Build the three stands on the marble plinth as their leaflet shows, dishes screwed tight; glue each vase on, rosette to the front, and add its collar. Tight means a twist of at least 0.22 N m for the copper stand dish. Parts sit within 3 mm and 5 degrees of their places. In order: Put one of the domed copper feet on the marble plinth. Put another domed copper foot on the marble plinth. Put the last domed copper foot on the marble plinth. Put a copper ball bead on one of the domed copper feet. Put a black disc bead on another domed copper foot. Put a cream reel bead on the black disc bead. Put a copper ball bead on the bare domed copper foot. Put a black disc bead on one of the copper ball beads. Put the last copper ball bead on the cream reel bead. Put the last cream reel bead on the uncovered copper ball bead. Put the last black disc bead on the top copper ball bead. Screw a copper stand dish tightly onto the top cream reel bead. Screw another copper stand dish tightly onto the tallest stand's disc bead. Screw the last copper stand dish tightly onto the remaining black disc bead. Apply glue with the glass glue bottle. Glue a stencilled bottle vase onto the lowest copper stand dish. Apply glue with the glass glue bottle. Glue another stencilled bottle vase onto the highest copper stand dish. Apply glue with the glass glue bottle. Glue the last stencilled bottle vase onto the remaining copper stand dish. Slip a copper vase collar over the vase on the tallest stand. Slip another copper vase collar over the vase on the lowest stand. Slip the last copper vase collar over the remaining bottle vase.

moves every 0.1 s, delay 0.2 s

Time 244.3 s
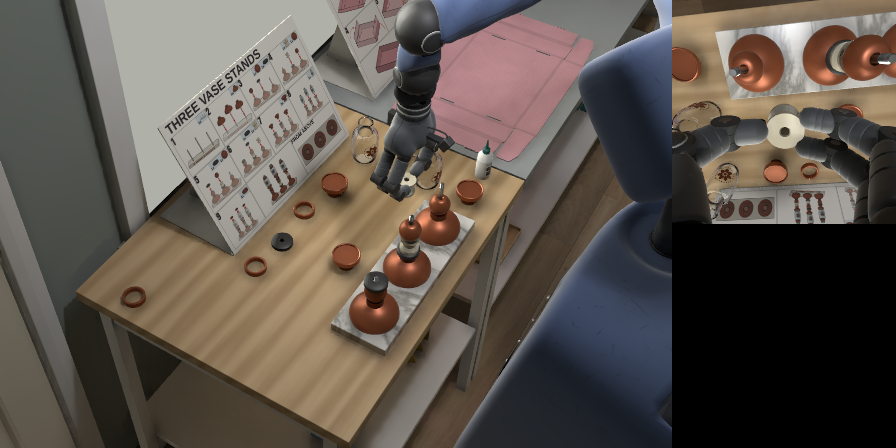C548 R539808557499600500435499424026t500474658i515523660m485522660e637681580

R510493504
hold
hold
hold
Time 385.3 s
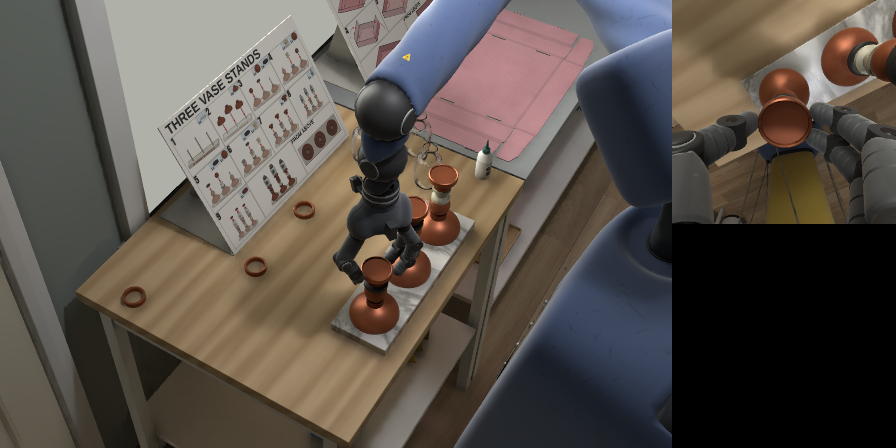C548 R521809504500600499597500525047t500464676i515534678m485534678e587671571

R501498499500550500500t500520494i500486497m500485496e505509503
R501498499500551500500
R501498499500551499500
R501498498501551499500e502508503
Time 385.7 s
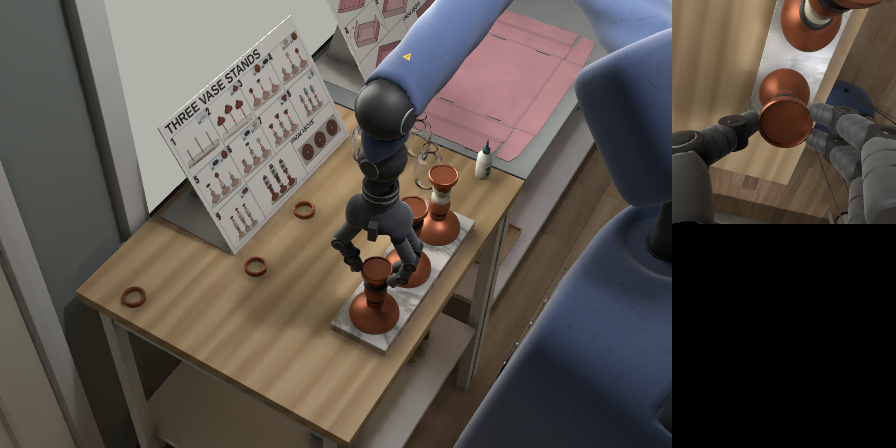C548 R521809504500600499589500454046t500465676i515534677m485533678e588674572

R501498498501550499500e503504503
R501498498501549500500
R502498498500549500500e506507503
R502498498500549500500
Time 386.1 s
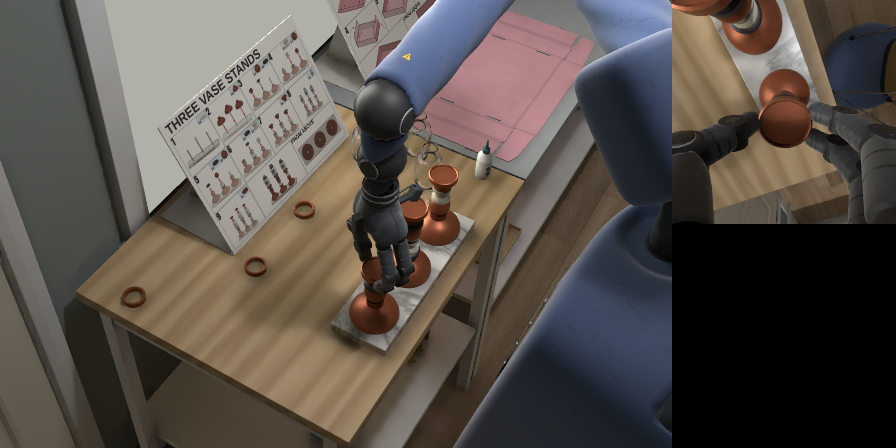C548 R521809504500600500536500407046t500465676i515534678m485533678e589676573

R502498497500548499500e504506503
R502498497500545499500
R501498497500538500500
R501498497501532500500e503504502
